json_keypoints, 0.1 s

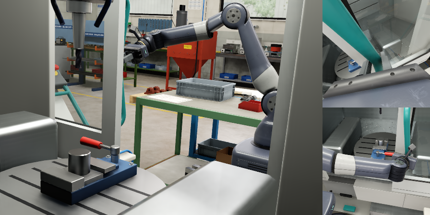R 606 311 319, 22 89 -41, 97 -24 -1, 29. Camera -329 1412 448, 53 -82 -20, -83 -55 6
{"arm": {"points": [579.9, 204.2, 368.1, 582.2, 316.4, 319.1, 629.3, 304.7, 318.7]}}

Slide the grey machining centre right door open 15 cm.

{"arm": {"points": [582.2, 204.7, 369.9, 601.4, 313.2, 321.4, 620.9, 307.9, 321.4]}}
